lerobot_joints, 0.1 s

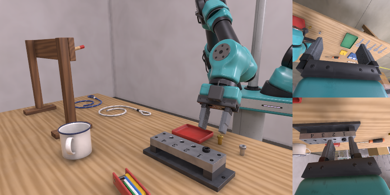R joints -23 63 78 -64 32 71, 818 51 896, 51 -1 -86, 0 100 -1, 40. L joints -11 24 93 -21 68 20, 611 269 1115, 0 0 -100, 0 100 0, 94. Camera 1326 212 1106, -78 -57 -25, -58 81 -2
{"right_j1.pos": -22.9, "right_j2.pos": 62.8, "right_j3.pos": 78.0, "right_j4.pos": -63.8, "right_j5.pos": 32.3, "right_j6.pos": 70.8, "right_grip.pos": 42, "left_j1.pos": -10.8, "left_j2.pos": 24.3, "left_j3.pos": 93.3, "left_j4.pos": -21.3, "left_j5.pos": 67.8, "left_j6.pos": 19.8, "left_grip.pos": 100}

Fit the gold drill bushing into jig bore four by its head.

{"right_j1.pos": -22.9, "right_j2.pos": 57.4, "right_j3.pos": 91.7, "right_j4.pos": -75.7, "right_j5.pos": 29.1, "right_j6.pos": 85.2, "right_grip.pos": 42, "left_j1.pos": -10.8, "left_j2.pos": 24.3, "left_j3.pos": 93.3, "left_j4.pos": -21.3, "left_j5.pos": 67.8, "left_j6.pos": 19.8, "left_grip.pos": 100}
